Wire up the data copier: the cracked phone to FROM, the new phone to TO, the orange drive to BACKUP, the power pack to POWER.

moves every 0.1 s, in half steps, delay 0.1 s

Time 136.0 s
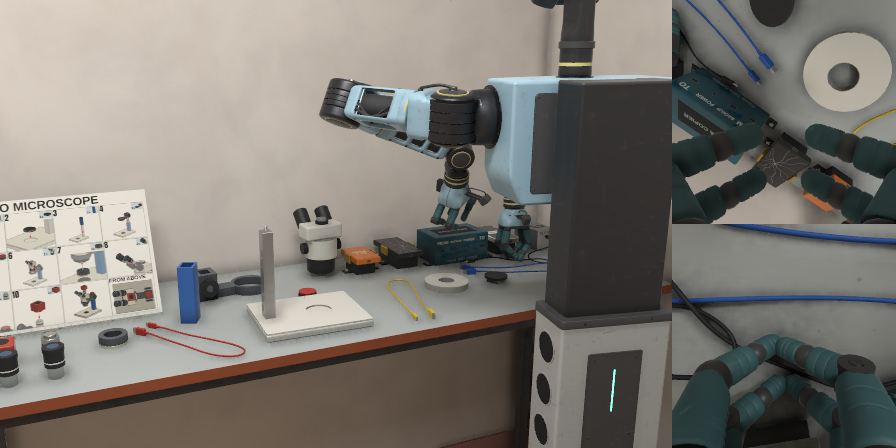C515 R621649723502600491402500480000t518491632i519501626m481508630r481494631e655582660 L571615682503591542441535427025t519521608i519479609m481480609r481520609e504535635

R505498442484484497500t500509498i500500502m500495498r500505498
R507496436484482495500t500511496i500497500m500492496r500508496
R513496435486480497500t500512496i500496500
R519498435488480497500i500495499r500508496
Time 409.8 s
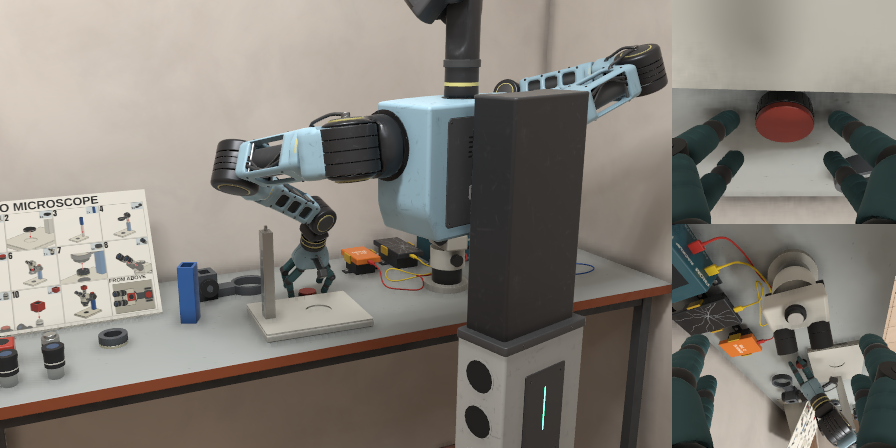C515 R581585679458591497508501400111t519435632i519566631m481565631r481434631e659519630 L479647658484591539407500463067t519541631i519458631m481458631r481542631e453559580

Lt500495500i500505500m500505500r500495500
hold
Lt500495500i500505500m500505500r500495500
Lt500495500i500505500m500505500r500495500
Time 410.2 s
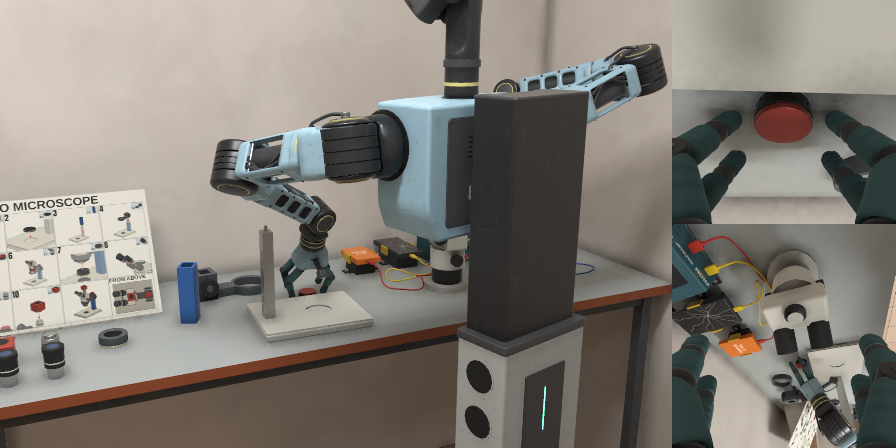C515 R581585679458591497508501400111t519435632i519566631m481565631r481434631e659519630 L479647658484591539407500463059t519537631i519462631m481462631r481538631e453559580

Lt500495500i500505500m500505500r500495500
Lt500495500i500505500m500505500r500495500
Lt500495500i500505500m500505500r500495500
Lt500495500i500505500m500505500r500495500
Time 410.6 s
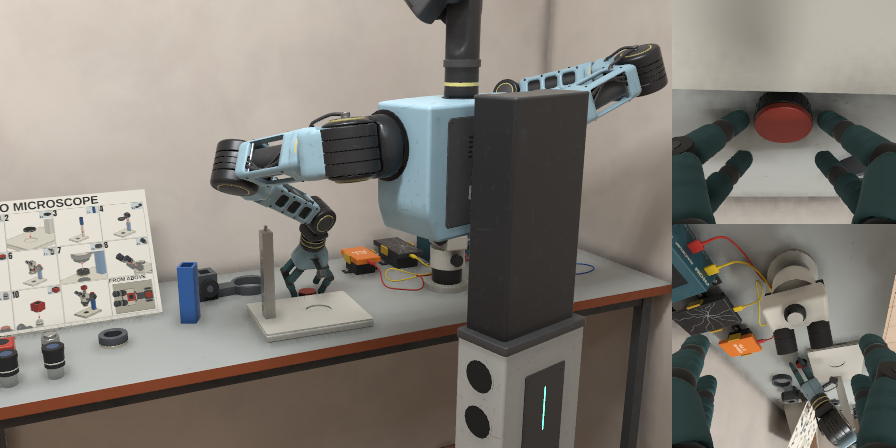C515 R580585679458591497508501400111t519435632i519566631m481565631r481434631e659519630 L479647658484591539407500463048t519532631i519467631m481467631r481533631e453559580

Lt500495500i500505500m500505500r500495500
Lt500495500i500505500m500505500r500495500
Lt500498500i500505500m500505500r500495500
Lt500501500i500499500m500505500r500495500
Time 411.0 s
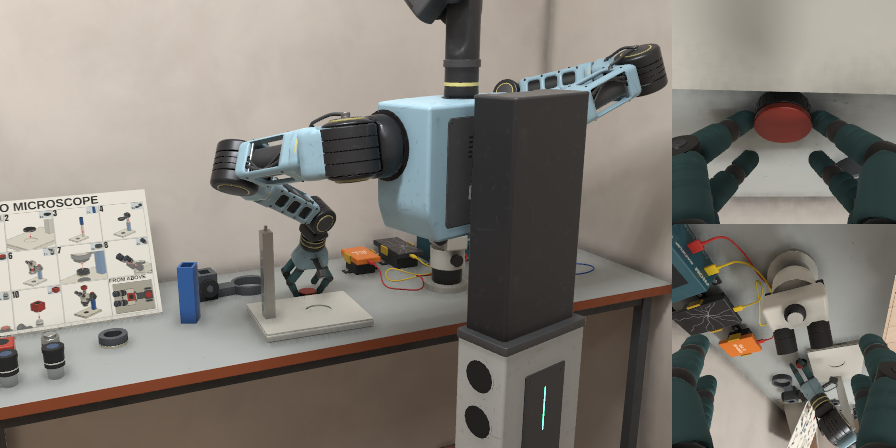C515 R580585679458591497508501400111t519435632i519566631m481565631r481434631e659519630 L479647658484591539407500463040t519527631i519471631m481472631r481528631e453559580

Li500499500m500505500r500495500
L500500498m500505500r500495500
Lm500505500r500495500
Li500501500m500505500r500495500
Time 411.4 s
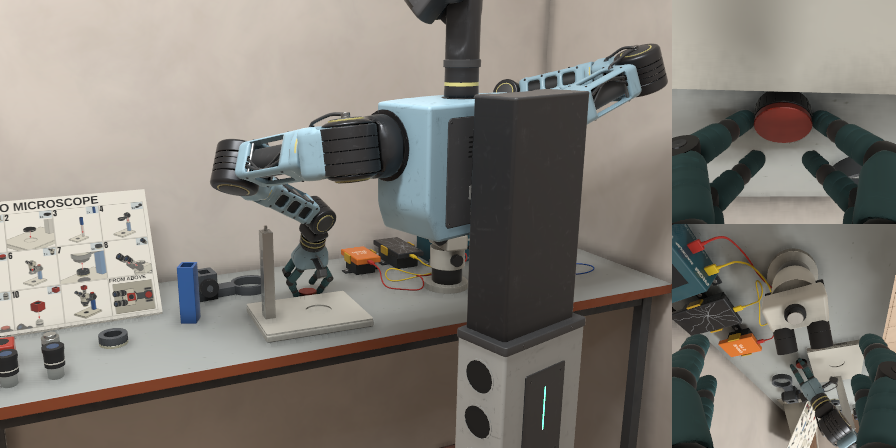C515 R581585679458591497508501400111t519435632i519566631m481565631r481434631e659519630 L479647658484591539407500463042t519528631i519470631m481478631r481522631e453559580

Lm500505500r500495500
Lm500505500r500495500
Lm500505500r500495500
Lm500505500r500495500
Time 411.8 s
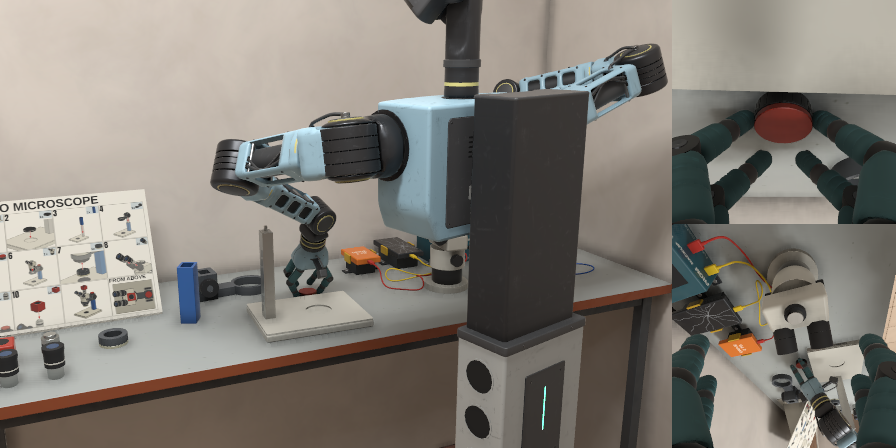C515 R581585679458591497508501400111t519435632i519566631m481565631r481434631e659519630 L479647658484591539407500463042t519528631i519470631m481484631r481516631e453559580

Lm500505500r500495500
Lm500505500r500495500
Lm500505500r500495500
Lm500505500r500495500
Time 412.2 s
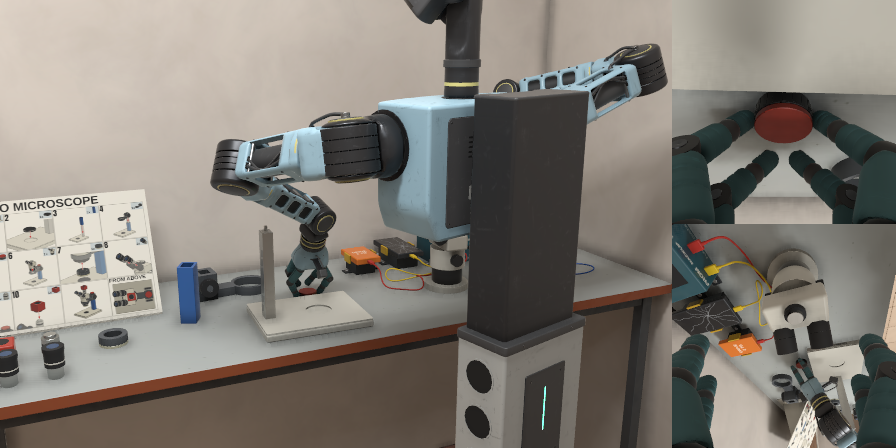C515 R581585679458591497508501400111t519435632i519566631m481565631r481434631e659519630 L479647658484591539407500463042t519528631i519470631m481490631r481510631e453559580

Lm500505500r500495500
Lt500499500i500502500m500501500r500499500
Lt500494499i500509498m500506497r500494497
Lt500490498i500515497m500512494r500488494
Lt500488497i500518495m500515492r500485492
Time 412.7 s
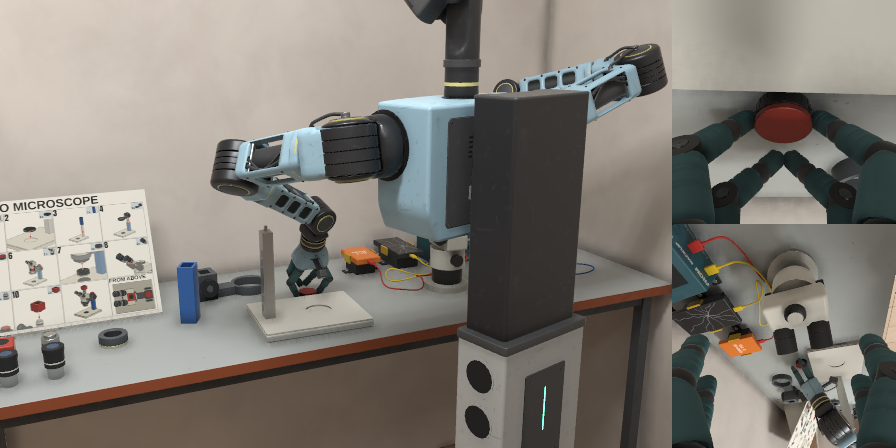C515 R580585679458591497508501400111t519435632i519566631m481565631r481434631e659519630 L479647658484591539407500463037t519526631i519473631m481494630r481506630e453559580

hold
Li500518495m500515493r500485493
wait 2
L500486498
L500474502
L497454518
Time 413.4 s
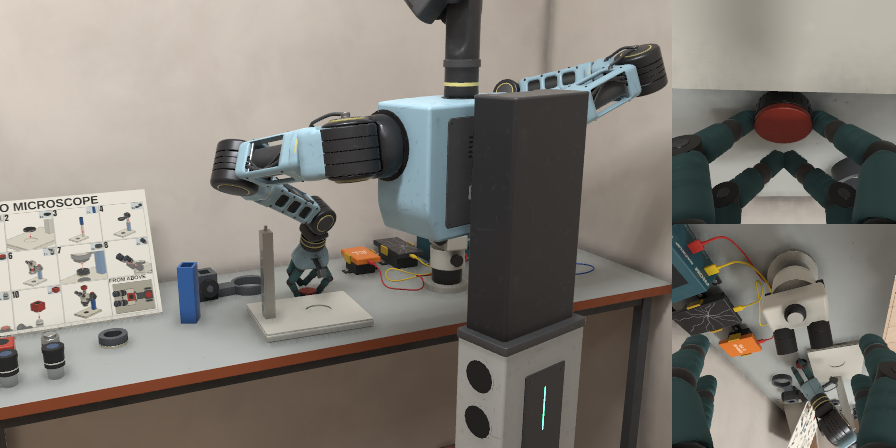C515 R580585679458591497508501400111t519435632i519566631m481565631r481434631e659519630 L479645659484591539407500463037t519526631i519473631m481495631r481505631e453559579

L495446538
L493454564
L491472582
L490488594
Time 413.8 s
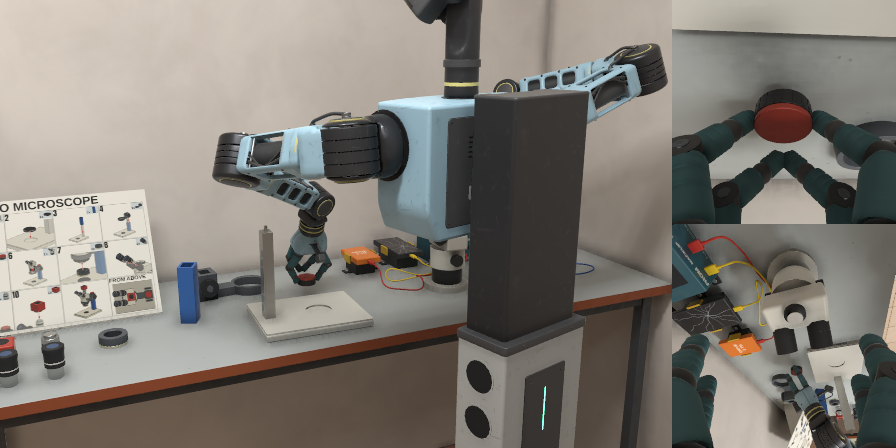C515 R581585679458591497508501400111t519435632i519566631m481565631r481434631e659519630 L478638667484591539407500463037t519526631i519473631m481495631r481505631e456556583

L490498596
L491516588
L492536574
L494542548
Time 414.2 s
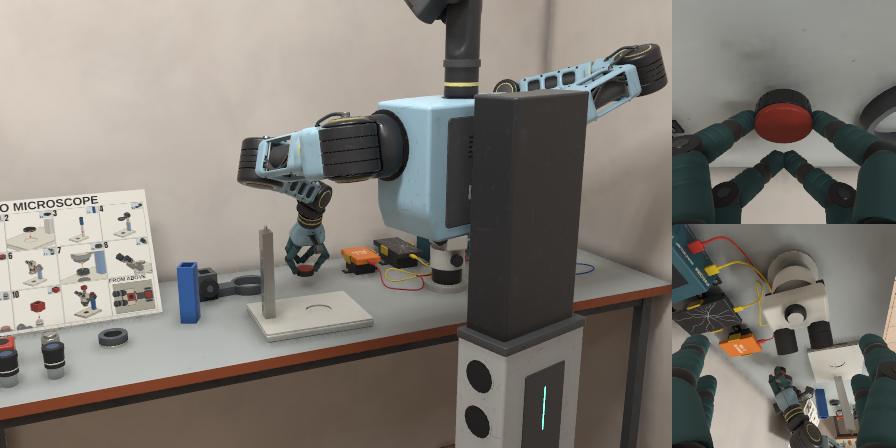C515 R581585679458591497508501400111t519435632i519566631m481565631r481434631e659519630 L477641684485591538407500463037t519526631i519473631m481495631r481505631e467561592

L496536526
L499522508
hold
hold
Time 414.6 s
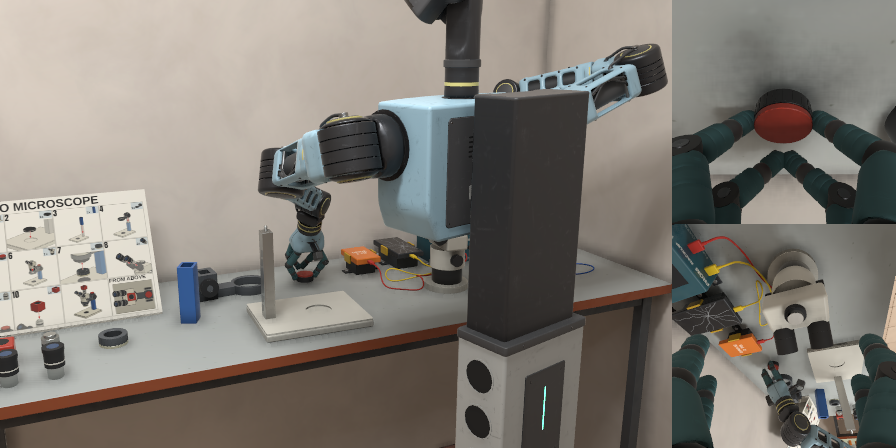C515 R580585679458591497508501400111t519435632i519566631m481565631r481434631e659519630 L476645686484591539407500463037t519526631i519473631m481495631r481505631e473565594

hold
hold
L500502498
L500504498
L498508498
